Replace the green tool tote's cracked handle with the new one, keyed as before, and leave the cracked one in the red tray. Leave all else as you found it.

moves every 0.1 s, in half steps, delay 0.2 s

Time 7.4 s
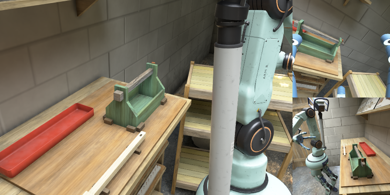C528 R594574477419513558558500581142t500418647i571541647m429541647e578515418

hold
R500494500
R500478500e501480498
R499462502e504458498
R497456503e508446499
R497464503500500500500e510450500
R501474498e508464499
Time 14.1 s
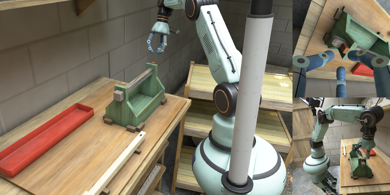C528 R517601562485594469459466416029t500477647i519511646m481511646e553533499

R494528492
R493540489
R493546486
R493540486
R493532489
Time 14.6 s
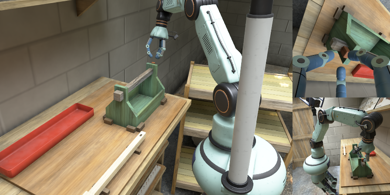C528 R516607560485594469458465416029t500477647i519511646m481511646e553533498

R496524492
R497518495
R498508496
hold
R500500500
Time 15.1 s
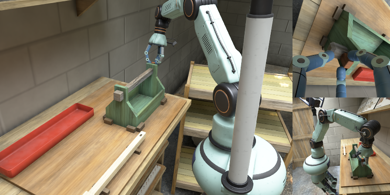C528 R514615558485594469458465416029t500477647i519511646m481511646e552533498

hold
Rt500505500i496498501m504498501
Ri492496501m508496501
R498500499t500505500i496498500m504498500
R500500497t500505500i500500499m505497499
R498500496t500505500m501500499
Rt500503498i493496497m506497497
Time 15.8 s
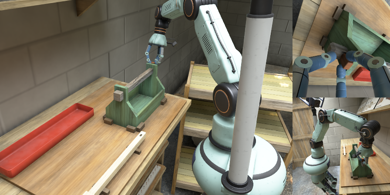C528 R514615558485594469458466416020t500481647i516509648m485508647e551533497

R497500497t500507496i486493495m511494494
R498486499t500505497i490495496m509496496
R500466500t500503498i490496496m509497496
R502450501t500501499i489497495m510497495
R499444502503500500500t500502499i488496495m511497495
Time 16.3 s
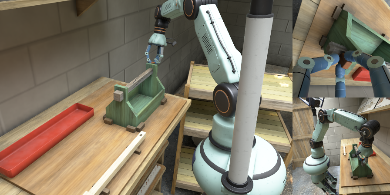C528 R514613557485594469458466416013t500488644i515506646m486505646e551532497

R480452502511502499500t500502499i487496494m513496494
R459466502520504498500t500503499i486496494m514496494
R442490501528506497500t500503499i485496493m515496493
R432510501534506497500t500503499i484496493m516497493
R429520498535506495500t500502499i483496492m517497492
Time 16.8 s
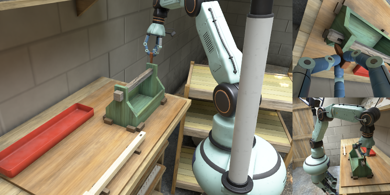C528 R510601558485596477457473414010t500490643i515504646m486503646e551528492

R430522497535506495500t500502498i483495491m518496491
R431526495538506492500
R435532493537504489500t500502499
R439540489534504487500i482496491
R442546486533506486500i482497491
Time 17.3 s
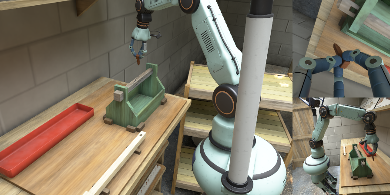C528 R492606559490599509451503413008t500493641i514502645m486501645e544524482

R447550482532506483500
R450554479531506479500
R454558477529506477500
R457562477529506477500
R459562477528506476500
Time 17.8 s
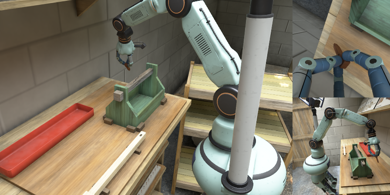C528 R477618556507592538451536421008t500493642i514502645m486501645e532527476

R461562475528506476500m518497491
R459566474528506476500
R461566475526506475500
R462566477526506475500
R464568478525504476500
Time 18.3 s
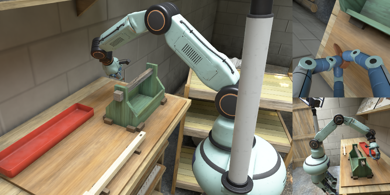C528 R467635550529576558458565436008t500493642i514502645m486501645e513543474

R474566484518502484500
R488562493510502490500
R497550497t500501500
R500538500
R500528500
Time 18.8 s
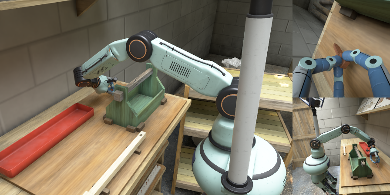C528 R460652545543558569469582451008t500493642i514502645m486501645e499568472

R500524500t500501499i481497491
R500514500
hold
hold
Ri487496494m513497494
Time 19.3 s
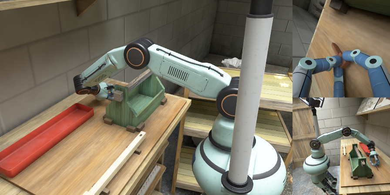C528 R460659545544557569470582451008t500493642i514502645m486501645e497573472

R500498500i495499498m505499498
R500496500t500499500i501501500m499501500
R500492500t500497500i502502500m497502500
R498476499t500495501i504503500m496503500
R498458496t500480503i514512500m486512500
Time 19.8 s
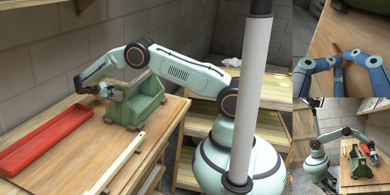C528 R460659545544558569470582451011t500492642i516503646m484502646e497573472

R501438493501504506500t500480504i513512501m488513501
R506426492500512513500t500484503i509509501
R519424492495522525500
R531426497494530536500t500497501i500502500m499502500
R537430499493536540500t500498500
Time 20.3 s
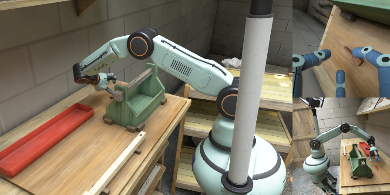C528 R460644543543561567461579453047t500470646i529515647m472515646e500563471

R537436499491538542500t500499500
R540434499493538543500t500499500
R543436499491538542500
R544440497490540541500
R544444497488542539500
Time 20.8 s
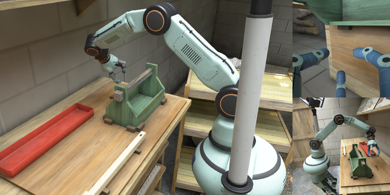C528 R470627542535580549422554469050t500467646i528516647m471516646e514541472

R548448498488544537500
R552452496486544533500
R555458493481544529500
R558466493478546526500
R560476493477546522500
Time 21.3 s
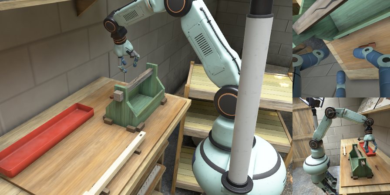C528 R482613541520594529402520501050t500467646i528516647m471516646e531525471

R562486491475546518500
R559504492476542514500
R550526492478536511500
R532544493486520507500
R515552497493508502500
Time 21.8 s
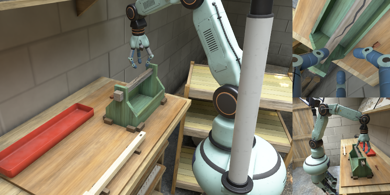C528 R498610538508600502408507539050t500467646i528516647m471516646e544518472

R504548498
R501540498
R501522498
hold
hold
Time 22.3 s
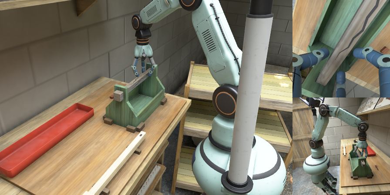C528 R501622537507600497411507545050t500467646i528516647m471516646e544520476

R506500505t500505500i495497500m505498500
R511502509t500511500i490494500m510495500
Rt500511500i490494500m510494500
R503500503t500512500i489494500m510494500
Rt500501499i499499499m501499499
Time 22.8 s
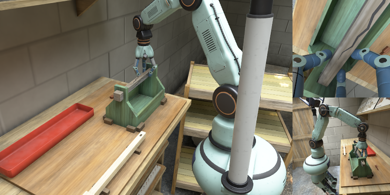C528 R503622538507600497411507544036t500474647i522513647m477513647e544520476

Rt500506496i494495495m506496496
Rt500512493i488491491m512492492
R500500500t500515493i486490492m514490492
Ri491491495m509492495
R500500497t500517493i495490497m505491497
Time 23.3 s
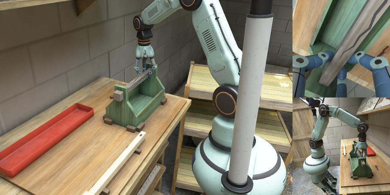C528 R503622538507600497411507544021t500477646i512510643m487510643e544520476

R493500484i497490497m503491497
R484500469i498489497m502490497
R477498455t500516494m502489497
R472498446
R466500431t500516493i499488497m501489497
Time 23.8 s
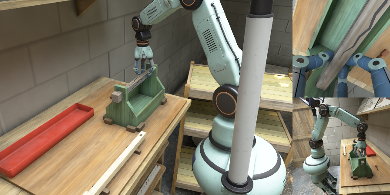C528 R501622533507600497411507544018t500477646i510509643m490509643e544519475

R462500420
R458500413499500502500
R458500413t500517492i500488497m500489497
R459500414
R461500421i501488497m499489497
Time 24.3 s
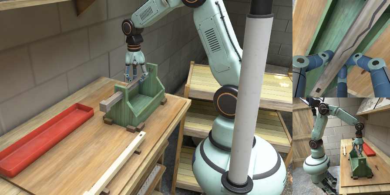C528 R491622513506600497411507544018t500476647i510509643m490509643e543516465

R470500439
R481500461t500518492i502487498m498489498
R491500482
R497500495
hold
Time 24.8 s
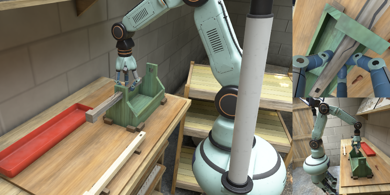C528 R483622497506600497411507544018t500476647i510509643m489508643e542514458

hold
R500502500t500510496i500496499m500496499
Rt500501500i499500500m501500500
R502502504t500498500i502501500m498501500
R504500508t500496500i504502500m496502500
R504484511t500490499i515506501m487506501
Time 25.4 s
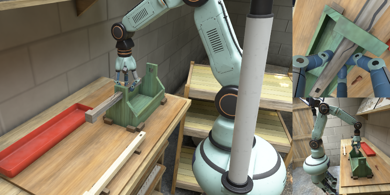C528 R483622497506600497411507544019t500475647i510509643m489509643e542514458

R504464511t500490499i517507502m485506502
R503440505t500496500m488505503
R498428493t500501500i507502502
R482440462m497501501
R467462434
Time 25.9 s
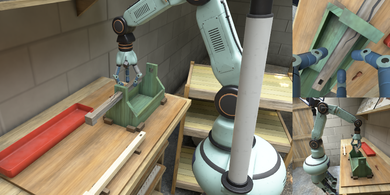C528 R483615499506600497411507544047t500465646i525516645m475515645e544513457

R455482416
R453496412
R456506412
R459514417
R471532445
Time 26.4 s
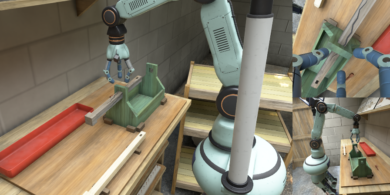C528 R475605482506600497411507544050t500467646i528516647m472516646e545511451

R483550470
R495558491
R500554497
R502546501
R502536501
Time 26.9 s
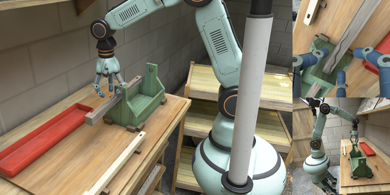C528 R468615469507600497411507544050t500467646i528516647m472516646e539513449

R500520500
hold
hold
hold
R500498503t500511500i490494500m510494500
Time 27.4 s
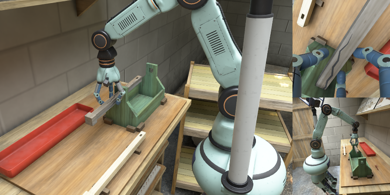C528 R468623469507600497411507544050t500467646i528516647m472516646e536515450

R503498505
Rt500512500i489494500m510494500
Rt500502500i497499500m502499500
Rt500508496i490494494m509495495
Rt500516491i481487487m519488488
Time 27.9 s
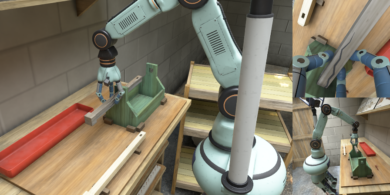C528 R469623469506600497411507544029t500477647i519512647m481511647e536515450

Rt500522488i477484483m524485483
Rt500522488i485485489m516486488
Rt500525487i492485493m509485492
R498500499i493484494m508484493
R491498485t500524488m507483492
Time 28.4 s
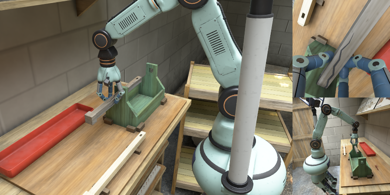C528 R469623469506600497411507544014t500477646i506510641m494510641e536515450

R486494467i494483493
R476494447
R468494432i495483493m506482492
R463496423t500525487i496482493
R461498418m505482492
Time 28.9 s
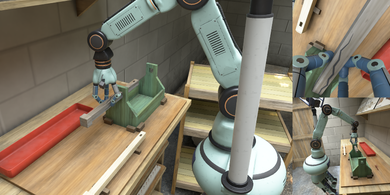C528 R465622461506600497411507544014t500477646i506509642m494509642e535515448

R459498414i497482493m504482492
R459498414
R459500414t500526486i498482494m503481493
R458500419i499482495m502481493
R458500422499500502500
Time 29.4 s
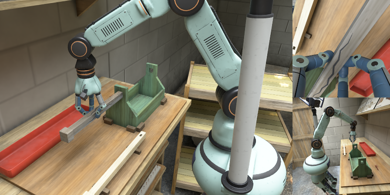C528 R454622438507600497411507544014t500477646i506509642m494508642e528519441

R454500433500500503500i500482495m501480493
R438502477502500507500i501481495m500481494
R421506523502500510500
R414508551504500511500
R413508558505500512500
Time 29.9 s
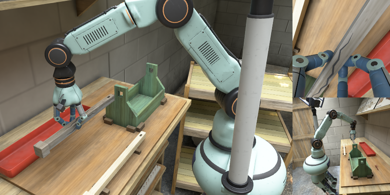C528 R439622425504600499410504544014t500476646i507508642m493508642e519526434

R416506558505500512500
R415508559505500512500
R416510558507500514500t500528485i502482495
R420512556507500514500
R427522551507500514500
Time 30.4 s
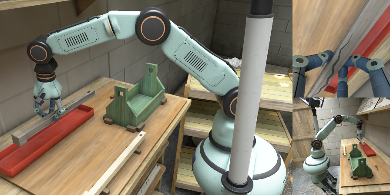C528 R416624440494600503411494544014t500476646i507508642m493508642e506540438

R435538547507500514500
R452552533505500512500
R468558523505500512500
R485552511505500509500
R496538505505500507500
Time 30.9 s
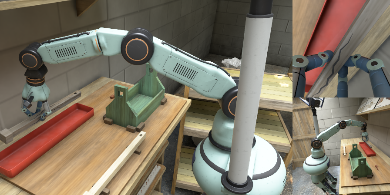C528 R399634451484598508412482544014t500476646i507508642m493508642e496557441

R500518500
R500504500
hold
hold
R502516501496498502500
R500534500495496503500
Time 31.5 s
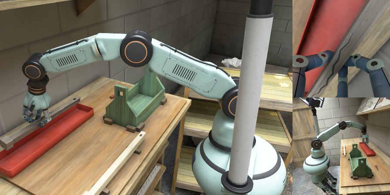C528 R398641452480597510413478543014t500476646i507508642m493508642e495558441

R500548500496496502500
R500552500
R500548500497498500500
R500536500
R502524501
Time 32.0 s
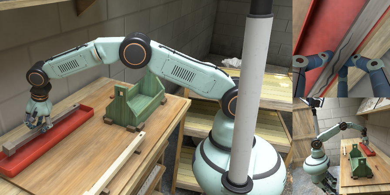C528 R398650452479597507412478542014t500476646i507508642m493508642e494561443

R500518500
hold
R500502500
hold
hold
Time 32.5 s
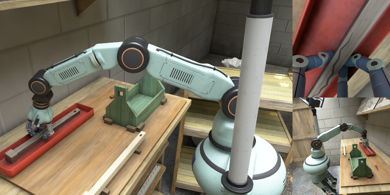C528 R398657452478597506412478542014t500476646i507508642m493508642e493564443

R500498500t500515493i500492498m501492497
R500496500t500499500i499500500m501500500
R500494500t500498500i502501500m498501500
R502490501t500496500i504502500m496502500
R506476499t500491500i515507502m485507502
R510462498t500486499i522509503m478510503
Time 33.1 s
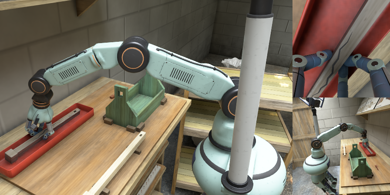C528 R398656452478597506412478542018t500473647i508509642m492509642e493564443

R518442494t500491500i518507503m482507503
R526430490t500499500
R546434479499500502500t500503500i504501501m496501501
R565452468497500503500t500503500i502501501
R578470458496500505500m499500501
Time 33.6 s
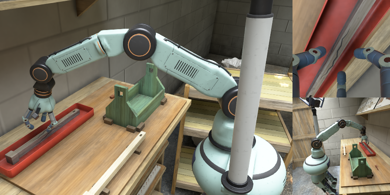C528 R402642450477597506412477542055t500462646i529518646m471518646e497553442

R587490455496498505500
R592498451496498505500i501500500m499500500
R592498449495498503500
R589498452494500501500
R588500453495500496500
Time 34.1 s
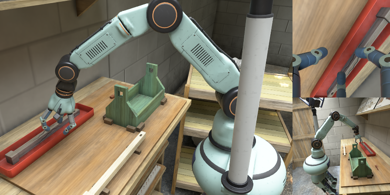C528 R425637438472596503413473541056t500464646i531518647m469518646e514531439

R589500452496500492500
R588500450496500486500
R588500450495500481500
R588498450496502476500
R586498452498502475500
